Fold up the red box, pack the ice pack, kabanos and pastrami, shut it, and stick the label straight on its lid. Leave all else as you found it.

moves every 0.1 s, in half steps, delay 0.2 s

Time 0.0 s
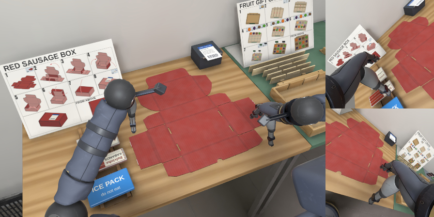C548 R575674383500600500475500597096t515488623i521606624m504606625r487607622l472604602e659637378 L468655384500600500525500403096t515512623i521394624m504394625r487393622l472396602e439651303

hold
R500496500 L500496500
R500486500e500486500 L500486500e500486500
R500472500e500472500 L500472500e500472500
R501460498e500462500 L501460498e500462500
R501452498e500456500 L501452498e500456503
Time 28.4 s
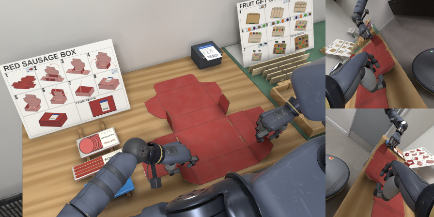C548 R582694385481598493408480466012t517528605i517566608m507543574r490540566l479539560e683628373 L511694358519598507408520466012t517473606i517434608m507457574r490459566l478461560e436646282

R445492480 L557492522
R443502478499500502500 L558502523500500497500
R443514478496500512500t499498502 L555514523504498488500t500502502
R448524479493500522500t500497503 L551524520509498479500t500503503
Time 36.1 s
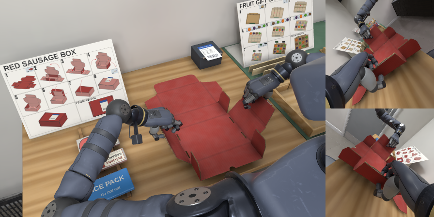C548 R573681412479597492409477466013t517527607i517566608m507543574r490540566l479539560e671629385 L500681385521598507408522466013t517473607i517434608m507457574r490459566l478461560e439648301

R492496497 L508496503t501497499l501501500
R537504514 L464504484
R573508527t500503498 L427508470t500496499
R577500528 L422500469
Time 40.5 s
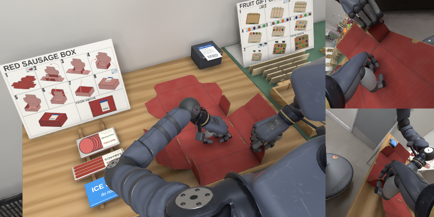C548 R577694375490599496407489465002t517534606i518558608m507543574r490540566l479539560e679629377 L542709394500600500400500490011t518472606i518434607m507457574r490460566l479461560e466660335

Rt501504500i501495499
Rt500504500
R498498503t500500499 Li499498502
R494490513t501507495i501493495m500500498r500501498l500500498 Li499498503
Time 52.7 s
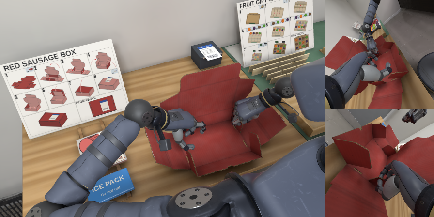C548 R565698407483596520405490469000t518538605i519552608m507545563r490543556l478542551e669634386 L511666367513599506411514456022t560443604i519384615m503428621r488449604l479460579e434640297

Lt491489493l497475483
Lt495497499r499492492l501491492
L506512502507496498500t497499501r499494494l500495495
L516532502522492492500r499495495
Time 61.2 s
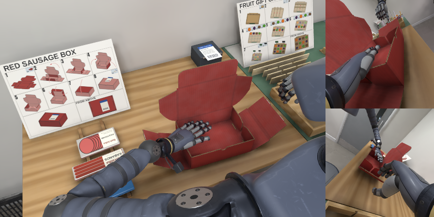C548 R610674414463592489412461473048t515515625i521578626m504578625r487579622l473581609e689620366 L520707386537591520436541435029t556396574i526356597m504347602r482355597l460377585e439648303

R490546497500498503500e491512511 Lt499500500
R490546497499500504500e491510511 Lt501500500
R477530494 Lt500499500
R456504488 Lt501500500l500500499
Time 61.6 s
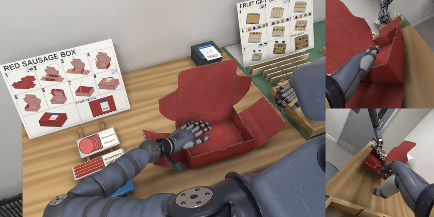C548 R609684414460591488413458473048t515515625i521578626m504578625r487579622l473581609e687623368 L520707386537591520436541435029t554396574i526356597m504347602r482355597l460377585e439648303

R442484483
R436480481 Ll501500500
R426484477 Lt501501501l501499500
R411486474501500496500m500503501 Lt502501501
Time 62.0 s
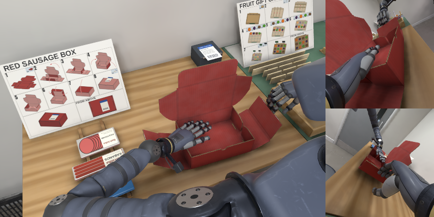C548 R599684411459590488414457473047t515515625i521578626m504576624r487579622l473581609e685625370 L520707386537591520436541435029t556396574i526356597m504347602r482355597l460377585e439648303

R407490473502500494500m500502501
R414496473503500492500e470508535 Ll500502502
R428500479503500490500 Lt498499500l500503502
R444504484504500488500m500499500 Ll500502501
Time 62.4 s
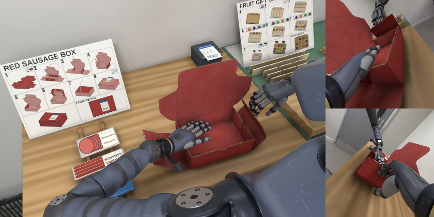C548 R581681406462592488412460473049t515515625i521578626m504579625r487579622l473581609e681628375 L520707386538591520436541435030t558397575i526356597m504347602r482355597l461376585e439648303

R463508489503502490500 Lt500500499l499499498
R479506494502500494500 Ll499498498
R488504499501500496500 Lt499500500
Ri501501500
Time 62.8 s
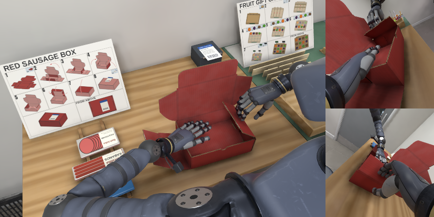C548 R571682402469595490410468472048t515515625i521578626m504579626r487579622l473581609e675629382 L520707386537591520436541435030t556396574i526356597m504347602r482355597l460378585e439648303

hold
hold
R485512496509500495500i500503500 Lt499500500
R472522493520500490500
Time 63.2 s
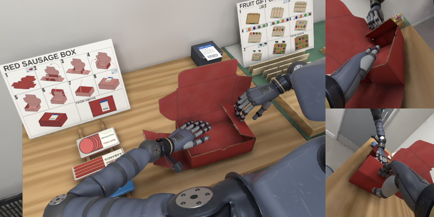C548 R570682402470595491409469472047t515515625i521576625m504578625r487579622l473581609e674629383 L520707386537591519436541435029t555396574i526356597m504347602r482355597l460377585e439648303

R471522495522502492500i500504500 Lt499499500
R478520498522502495500 Lt501500500
R486522499521502496500 Lt500499500l501500501
R487522500521502496500 Lt502501500
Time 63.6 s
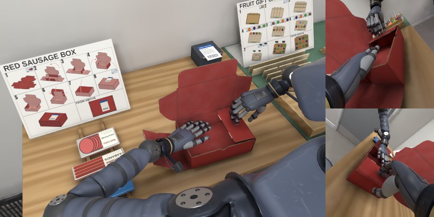C548 R565686402475597503408477469048t515515625i521578625m504578626r487579622l473581609e672629385 L520707386538591519436541435029t554396574i526356597m504347602r482355597l460377585e439648303

R489524501528502497500
R490526503534504496500 Lt499500500l500502502
R490526503535504497500i500499500 Lt499500500l500503503
R492528504537504498500i500498500 Lt501500500l500502502
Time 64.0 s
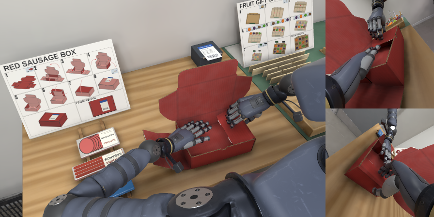C548 R563691402479594526406488468050t515515625i521581625m504578626r487579622l473581609e670629386 L520707386537591520436541435030t556396574i526356597m504347602r482355597l461378586e439648303

R495534506542504502500i500497500 Lt501500500l500499499
R498536509545504505500t500503500i499500500m500497500r500497500l500497500e511570463 Lt499500500
R501526506532504505500t500508499i500496500r500495500l500495500e512556466 Lt499500500
R503512505m500498499e507520485 Ll499499498
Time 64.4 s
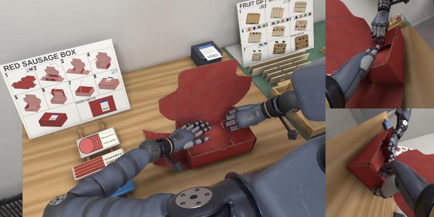C548 R562697404479584550406495468049t515515625i521580625m504578626r487579622l473581609e670634385 L520707386537591520436541435030t557396574i526356597m504347602r482355597l461378587e439648303

R503504505t500507499i500495500m500498499r500496500l500496500e504502495 Ll499499498
R503504505t500506499i500494499m500498499r500497500 Lt499500500l499499498
R505504504t500506499i500493499m500498500r500497500l500498500 Lt499500500
Rt500507499i500493499m500497500 Lt501500501
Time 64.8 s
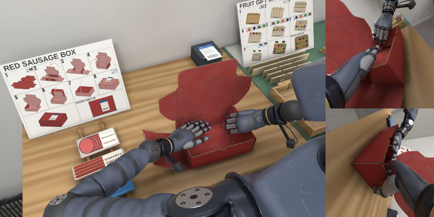C548 R563699405478579558405497469039t515522624i521579625m504574625r487573622l472574609e672641380 L520707386538591519436541435029t555396574i526356597m504347602r482355597l460377585e439648303

R503504502t501507499i500493500r500498500l500498500 Lt503501501
R505504504t501508499i500492500m500497500r500498500 Lt502501501
R505504504t501509498i499491499m500497499r500498500l500498500 Lt499500500
R503502502t501509498i499490498m500496499r500497500l500497500 Lt499499500l501500501
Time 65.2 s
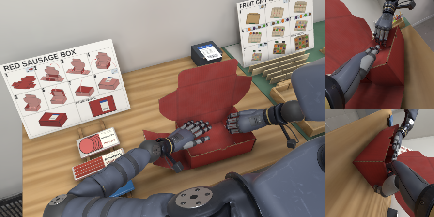C548 R563699405478579558405497469033t515526623i521576625m504572625r487571622l472573609e672641380 L520707386537591520436541435030t557397575i526356597m504347602r482355597l460377584e439648303

R503502502t502510498i499490498m500496500r500497500l500497500
Lt500499500
R502500501i500493499m500497500r500498500l500498500 Ll500499499
R504500501t502508498i500493499m500497499r500497500l500497500 Ll499500500
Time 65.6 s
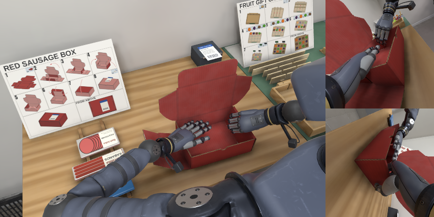C548 R565700406479579558405497469022t515532622i520569624m504567624r487567622l472570609e673640379 L520707386537591520436541435030t556396574i526356597m504347602r482355597l460377585e439648303

Rt502511497i500491498m500496499 Ll500501500
R505500504t502513496i500489497m500495498 Lt494497500l500501501
R506500505t502514496i500487497m500494499r500499500l500499500 Lt497499500l500500499
Rt502515495i500486496m500493498r500499500l500498500 Lt501500500l500501500
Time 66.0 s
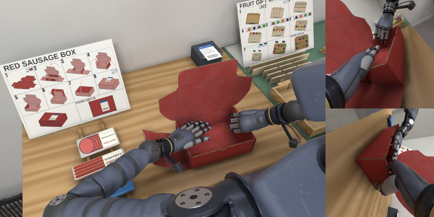C548 R565700405478579558405497469020t516534622i521569625m504567624r487565622l472567609e674640379 L520707386537591520436541435029t556396574i526356597m504347602r482355597l460377585e439648303

R505502504t502515495i500485496m500492498 Ll500501500
Rt502517494i499483496m500491497r500498500 Lt503501500
Rm500490497 Ll500499499
Rt502518493i499482495r500495498 Lt501501501l500498499
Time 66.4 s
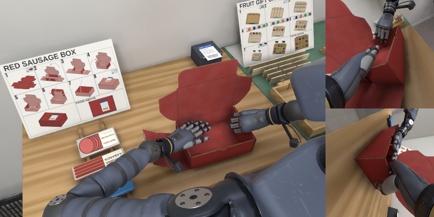C548 R565700406478579558405497468018t516535623i521570625m504567625r487564622l472565609e674639379 L520707386537591520436541435029t555396574i526356597m504347602r482355597l460378585e439648303

Rt502519492
Rt502521492i500482494m501490496 Ll500500501
Ll500502502
Rt502523491i500481494m501490496
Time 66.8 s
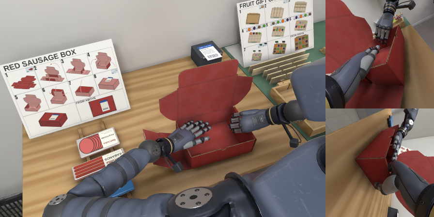C548 R565700405478579558405497468017t516535623i520569625m504566625r487562621l472565609e674639379 L520707386537591520436540435030t557397575i526356597m504347602r482355597l460376584e439648304

Rt503525490i499480494m500488496l500498500 Lt499500500
Rt502525489i499480494
Lt499500499
R499502502t503524489m501490496r501497499l500498500 Lt500500499
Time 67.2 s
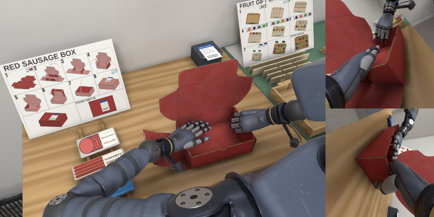C548 R566700406478579558405497469011t516537622i520564624m504563624r487561621l472564609e674639378 L520707386537591519436540435030t556396575i526356597m504347602r482355597l460378586e439648304

R497508500t502517493i500490496m501492497r501497499l500497500 Lt501500499
R499512502t502520491i500488496 Lt503501500
R500518500t503522490m500492497r500497499 Lt503501500
R499522502t504523490i500487496m500491497l501499500
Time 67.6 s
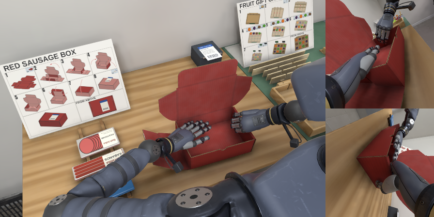C548 R566700406478578558405497469004t515540622i520559623m504559623r488560620l472561609e674640378 L520706386538591520436541435030t556396574i526356597m504347602r482355597l460378586e439648303

Ri500487495l501497499
Rt505526487m501493498r500498500
hold
hold
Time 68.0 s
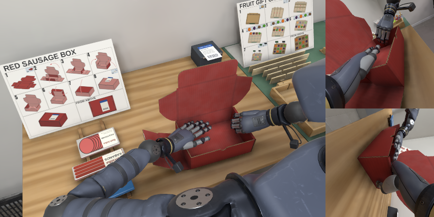C548 R566701406478578559405497468004t514540622i521558624m503559624r488560620l472560609e674640378 L520706386538591519435541435030t557397574i526356597m504347602r482355597l460378586e439648303

R500516503t505523489i500490496l501499500 Lt501500501l500499500
R499512502t504518493i500492498m500495499 Lt500500501
R499518502t503514495i500494498m500496499r500499500 Lt497499500
R499522502t503511496i500495498m500497499 Lt496498500
R499526504t503509497i500496499l500499500 Lt496498500l500500499
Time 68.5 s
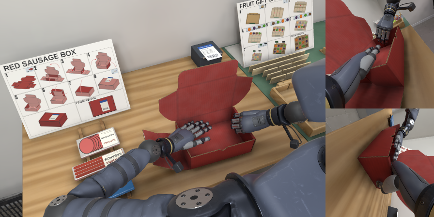C548 R566701406478578559405497468004t514540622i521559624m504559624r487560621l472560609e674640378 L520707386538591519436541435030t557397575i526356597m504347602r482355597l460377585e439648303

R499526504t504509497i500498499m500498499 Lt498499500
R500528503t504508498 Lt499500500
R500532503t504507498 Lt499500500
Ri500499500
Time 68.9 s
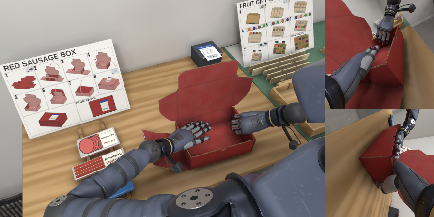C548 R566702406478578558405496469005t513538622i521559624m504559624r487560621l472560609e674641378 L520707386538591519436541435028t554395574i526356597m504347602r482355597l460378587e439648303

Lt502501500
R502516504t503507498 Lt502500500l500498496
R503506505 Ll499497496
R501504506t503508498l500499500 Ll499497495
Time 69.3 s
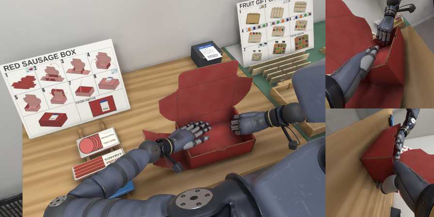C548 R566703405478580556405496469006t513537623i521558624m504558624r487559621l472559609e674641379 L520707386538591519436541435028t553395574i526356597m504347602r482355597l460379588e439648303

R501502506i500498500 Lt501501500l499497495
Ll499497495
Rt501507498m501497500 Ll499497494
Ri500497499l500498500 Lt502501501l499496493
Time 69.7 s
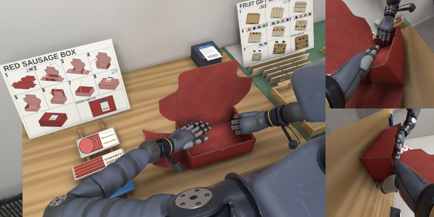C548 R566703406479580557405497469006t514538623i521559624m504559624r487560621l472559609e674641379 L520707386538591519436541435029t554395574i526356597m504347602r482355597l460378586e439648303

Rt501508498 Lt503501501l499496493
Ri499496499m500496499 L504504495l500497493
Rt500508497l501498499 L499482494t499500500l500497493
Rt500509497 L494454495t499500500l500499498
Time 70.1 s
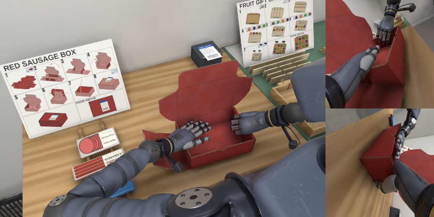C548 R566703406479579557405497469006t514538623i521559624m505559625r487560621l472559610e674641378 L520707386538591519436541435030t557397575i526356597m504347602r482355597l459375583e439648303

L482434494503502500500t499499500l500501503
Ri500497499l500499500 L470432489502504501500l500503505
L456430488503508502500l501504506
L444430487505510504500t500500499l501503504
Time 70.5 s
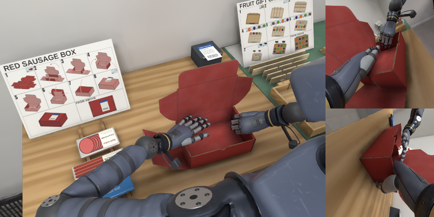C548 R566703406479579557405497469006t514538623i520558625m504558625r487559621l473558609e674641378 L518698385538590520435541436030t556397575i526356597m504347602r482355597l459373579e436643301

L440430486505510504500t499500500
L438428485505510504500l500501501e485458460
L438428485505510504500
L438430485505510504500
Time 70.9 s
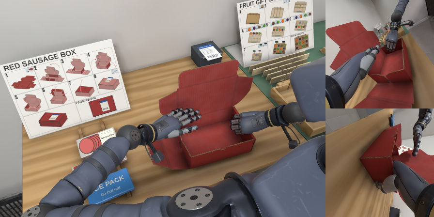C548 R566703406479579557405497469006t514538624i521558624m504558625r487559621l472558610e674641378 L506682382537591520430541441029t556396574i526356597m504347602r482355597l460377585e433636292

L440434486503510505500
L444440487503510505500
L465460493
L486484499500502500500
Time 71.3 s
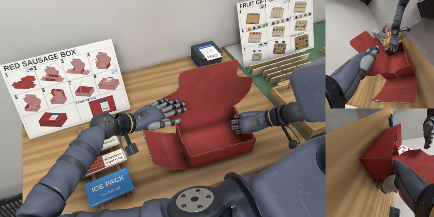C548 R566703406479579557405497469006t514538624i521558624m504558625r487559621l472558610e674641378 L492666378535591522425541449030t555396575i526356597m504347602r482355597l460377585e431628284

hold
L499502502
hold
Rt499509497m500496498
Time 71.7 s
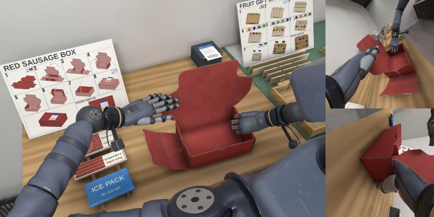C548 R566703406479579557405497469006t514538624i521558624m504558625r487559621l472558610e674641378 L488661377535591522423541452030t555396575i526356597m504347602r482355597l460377585e430626282

Lt501500500
Lt511507504i499505506m500502502
Lt523532520i497516515m500513511r501506506l501501502
Lt513562538i496524520m500529519r502514512l503505506
Lt479585545i496530520m500532517r504527520l507511512
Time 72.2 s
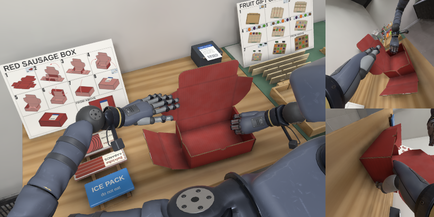C548 R566703406479579557405497469005t513538623i521558624m504558625r487559621l472558610e674641378 L487661377535591521423541451033t567405580i525362604m504351606r483356599l460377585e430626282

Lt442585529m500531511r504527517l509512512
Lt450555512i499514507m500519505r503521511l508513511
Lt468529499m500511502r501513505l505508506
Lt489511497l502505503
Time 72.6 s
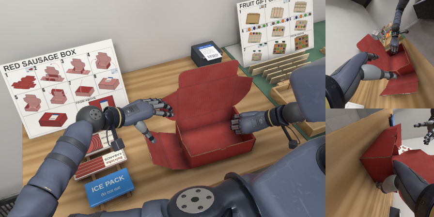C548 R566703406479579557405497469005t513538623i521558624m504558625r487559621l472558610e674641378 L487661377535591521423541451091t537495626i522390623m504387624r487384619l469389597e430626282

L498500499t493497500i500504502m500506500r500507500l501504503
L490508497500504500500t496486501i500512502m499512500r500512500l501509505
L478516495500508500500t498485501i500511501m499512500r500511500
L474518495500510500500t500489500i500508500m500512500r500512500l501507503
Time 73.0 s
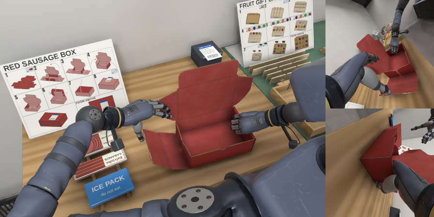C548 R566703406479579557405497469005t513538623i521558624m504558625r487559621l472558610e674641378 L486662377535591521422541452090t515505625i521400626m504399625r487399622l472399604e430626282

L474518495500510503500t500491500i500504498m500512500r500512500l501510503
L474518495500510503500t500489500i500507499m500512500r500512500l500509502
L474518495500510500500t500495500i500509500m500511500r500511500l500509501
L472518493500510500500t500497500i500511500m500505500r500505500l500507500
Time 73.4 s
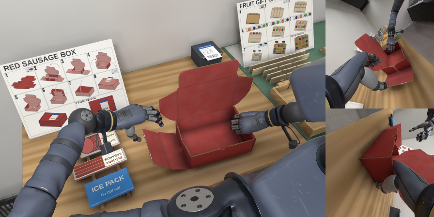C548 R566703406479579557405497469005t513538624i521558624m504558625r487559621l472558610e674641378 L481665375535592519419540458065t515492625i521409626m504413625r487413622l473410608e430627282

L472518493499510502500t500498500i500504500m500503500r500503500l500505500
L475518493499508502500i500504500
L475518493499508502500t500501500i500501500
L474518495499510502500t500494499i500506499m500503499e500500510
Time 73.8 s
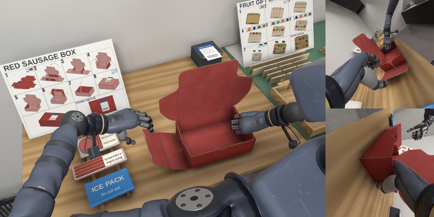C548 R566703406479579557405497469005t513538624i521558624m504558625r487559621l472558610e674641378 L475669374537592516416540464051t515487625i521419626m504421626r487420622l472419609e431628283

L474518495500510500500t500499500i500502500m500501500
Rt498509497 L474518495500510500500t500493499i500504499m500502499
L477522494499508502500t500501500i500498500m500499500
L485528496500506500500
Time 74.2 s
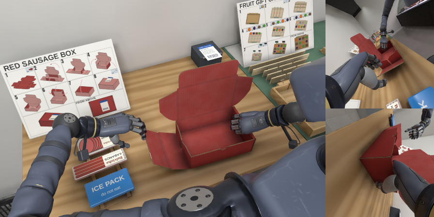C548 R566703406479579557405497469005t513538624i521558624m504558625r487559621l472558610e674641378 L469673372537592513413540470045t515484624i521423625m504423625r487421622l472419609e431629284

L496534499500504497500
L503540502
L508544503501502498500t500501500
L509546505501502498500
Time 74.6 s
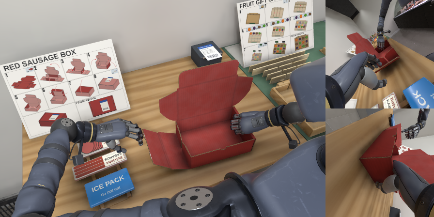C548 R566703406479579557405497469006t513537624i521558624m504558625r487559621l472558610e674641378 L467680371539591512413541474047t515484624i521422625m504422625r487421622l472419609e431631286

L513542506500500497500
L534514512
L556484516e499496507
L568470520e499492512
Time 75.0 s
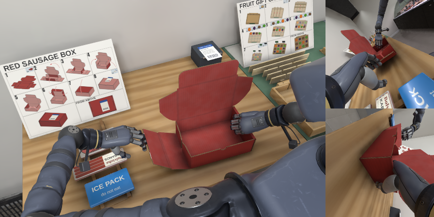C548 R566703406479579557405497469006t513537624i521558624m504558625r487559621l472558610e674641378 L471688373541591512413542474046t515484624i521422625m504424624r487421622l472419609e433637289

L574472523m500497501e501498518
L584478526499500502500m500496501
L595484529499500504500
L590494528498500506500m500498501
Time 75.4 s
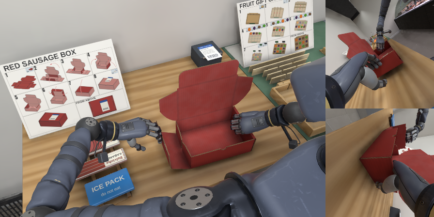C548 R566703406479579557405497469006t513537624i521558624m504558625r487559621l472558610e674641378 L487682378540591512413542474047t515484624i521422625m504422625r487421622l472419609e433636293

L580498525498500509500
L562502521499500512500e507498543
L546506513497500513500
L527506508497500510500m500501500
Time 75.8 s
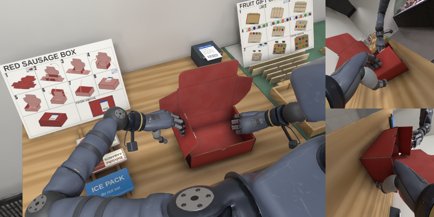C548 R566703406479579557405497469006t513537624i521558624m504558625r487559621l472558610e674641378 L503681382535593511411537474048t515484624i521422625m504420626r487421622l472419609e435638300

L515504504
L506504502499500502500
hold
hold
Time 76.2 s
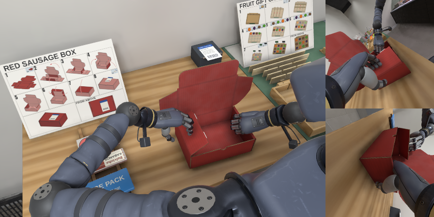C548 R566703406479579557405497469006t513537624i521558624m504558625r487559621l472558610e674641378 L508682384530595509409531473047t515484624i521423625m504422625r487421622l472419609e435637306

L515512507504498511500
L529522512510498520500
L527522514514498518500i499498501
L517520511516498515500
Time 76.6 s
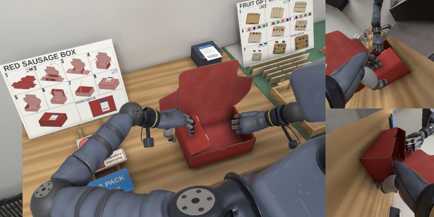C548 R566703406479579557405497469006t513537624i521558624m504558625r487559621l472558610e674641378 L510684385525596511407527473046t515485624i521423625m504422625r487421622l472419609e436637307

L512520507516500515500i500498501
L511520506516500515500i500499500
L508524506519496518500
L507526508525494523500
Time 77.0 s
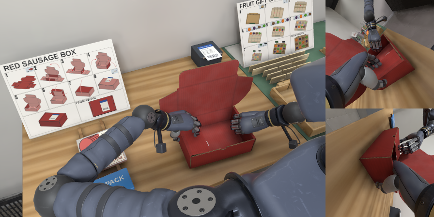C548 R566703406479579557405497469006t513537624i521558624m504558625r487559621l472558610e674641378 L513688387513597523405519475048t515485624i521421626m504422626r487421622l472419609e437637310

L505526507528496522500i500501500
L505528507530496524500i500502500
L501534506535496523500
L496536505540496521500i501501500m500501500r500504500l500504500
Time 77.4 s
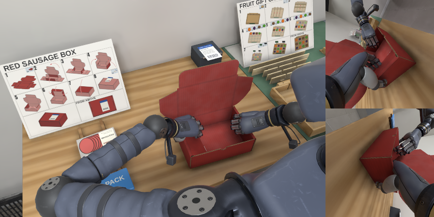C548 R566703406479579557405497469006t513537624i521558624m504558625r487559621l472558610e674641378 L514693389497591541404509475049t515485624i521420626m504421626r487421622l472419609e437638310

L493526502527496514500t501491499i500504499m500503499r500506500l500505500
L494512501r500505500
L493504502i500504499l500503500
L493504502t500493499i500506500m500502500r500502500
